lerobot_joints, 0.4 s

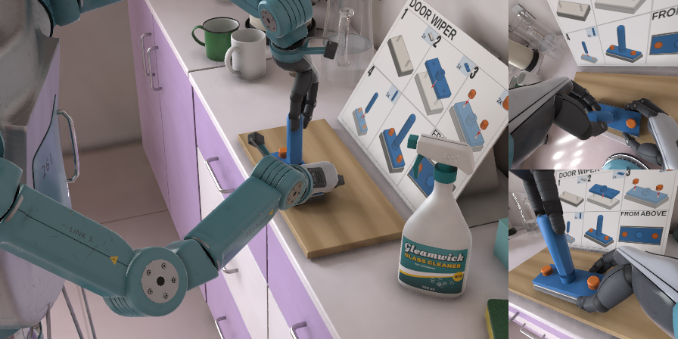R joints 52 -1 -54 70 45 -43 44, 540 165 841, -21 68 -71, 96 30 0, 53, tips 16 15 124, 21 81 126, 5 86 126. L joints 105 38 -98 95 81 -94 123, 534 212 947, -14 -32 -94, -37 -86 35, 23, tips 16 -25 124, 22 -61 125, 4 -66 125. Torso joints 266. Base. Camera 431 -1081 1710, 2 83 -55, 100 -3 -2
{"right_j1.pos": 52.0, "right_j2.pos": -1.0, "right_j3.pos": -53.7, "right_j4.pos": 70.0, "right_j5.pos": 45.1, "right_j6.pos": -43.3, "right_j7.pos": 44.4, "right_grip.pos": 55, "right_thumb_x.pos": 16.0, "right_thumb_y.pos": 15.5, "right_thumb_z.pos": 124.3, "right_index_x.pos": 21.5, "right_index_y.pos": 81.1, "right_index_z.pos": 125.5, "right_middle_x.pos": 4.7, "right_middle_y.pos": 86.1, "right_middle_z.pos": 125.6, "left_j1.pos": 105.2, "left_j2.pos": 38.5, "left_j3.pos": -98.0, "left_j4.pos": 94.9, "left_j5.pos": 80.7, "left_j6.pos": -94.3, "left_j7.pos": 122.9, "left_grip.pos": 24, "left_thumb_x.pos": 16.3, "left_thumb_y.pos": -25.5, "left_thumb_z.pos": 124.1, "left_index_x.pos": 21.7, "left_index_y.pos": -61.2, "left_index_z.pos": 124.8, "left_middle_x.pos": 4.0, "left_middle_y.pos": -66.2, "left_middle_z.pos": 125.1, "t1.pos": 265.6, "forward.pos": 0.0, "left.pos": 0.0, "turn_left.pos": 0.0}

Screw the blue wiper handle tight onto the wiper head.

{"right_j1.pos": 52.0, "right_j2.pos": -1.0, "right_j3.pos": -53.8, "right_j4.pos": 69.7, "right_j5.pos": 45.2, "right_j6.pos": -42.9, "right_j7.pos": 44.1, "right_grip.pos": 40, "right_thumb_x.pos": 14.5, "right_thumb_y.pos": 33.5, "right_thumb_z.pos": 121.3, "right_index_x.pos": 21.0, "right_index_y.pos": 69.4, "right_index_z.pos": 124.2, "right_middle_x.pos": 4.1, "right_middle_y.pos": 79.2, "right_middle_z.pos": 124.6, "left_j1.pos": 103.7, "left_j2.pos": 43.0, "left_j3.pos": -96.1, "left_j4.pos": 97.5, "left_j5.pos": 77.7, "left_j6.pos": -81.4, "left_j7.pos": 72.3, "left_grip.pos": 8, "left_thumb_x.pos": 17.0, "left_thumb_y.pos": -53.2, "left_thumb_z.pos": 114.3, "left_index_x.pos": 20.6, "left_index_y.pos": -44.1, "left_index_z.pos": 118.0, "left_middle_x.pos": 4.4, "left_middle_y.pos": -56.5, "left_middle_z.pos": 121.7, "t1.pos": 266.6, "forward.pos": 0.0, "left.pos": 0.0, "turn_left.pos": 0.0}
